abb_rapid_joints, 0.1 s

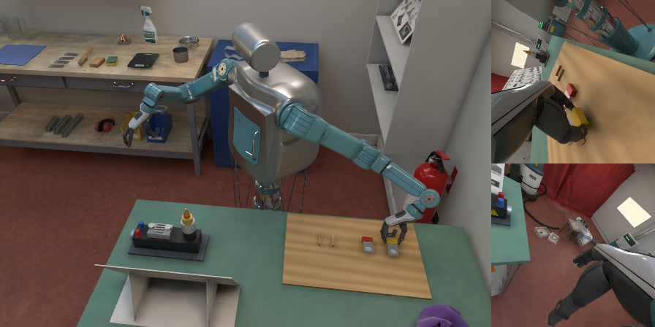R joints 29 47 -15 119 40 -90 31, 471 -314 223, 0 0 -100, 100 0 0, 96, tips 15 -12 123, 21 106 124, 4 106 125. L joints -52 20 86 49 95 -98 -155, -166 599 37, 23 28 -93, -77 64 0, 20, tips 15 -21 124, 15 -70 125, 6 -43 71. Torso joints 424. Base. Camera 850 1172 1283, -41 -66 -64, -84 54 -1
T_ROB_R: MoveAbsJ [28.7,47.4,-15.4,119.2,40.1,-89.6,31.0], vmax, fine, tool0;
T_ROB_R: g_MoveTo 96.0;
T_ROB_R: Set_thumb [15.0,-12.0,123.1];
T_ROB_R: Set_index [21.2,105.6,124.3];
T_ROB_R: Set_middle [4.0,106.3,125.3];
T_ROB_L: MoveAbsJ [-52.4,20.4,86.0,48.8,95.0,-97.8,-154.9], vmax, fine, tool0;
T_ROB_L: g_MoveTo 20.3;
T_ROB_L: Set_thumb [15.2,-21.4,123.9];
T_ROB_L: Set_index [15.0,-70.3,124.9];
T_ROB_L: Set_middle [6.3,-43.2,71.3];
Set_torso [424.3];
Set_base [0.0,0.0,0.0];

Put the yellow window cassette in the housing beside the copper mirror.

T_ROB_R: MoveAbsJ [28.8,47.4,-15.5,119.2,40.1,-89.6,31.0], vmax, fine, tool0;
T_ROB_L: MoveAbsJ [-51.2,15.4,85.9,66.4,95.3,-96.2,-142.0], vmax, fine, tool0;
T_ROB_L: g_MoveTo 5.7;
T_ROB_L: Set_thumb [17.1,-46.7,117.0];
T_ROB_L: Set_index [18.3,-46.2,117.3];
T_ROB_L: Set_middle [6.3,-43.2,68.3];
Set_base [0.0,-0.1,0.0];
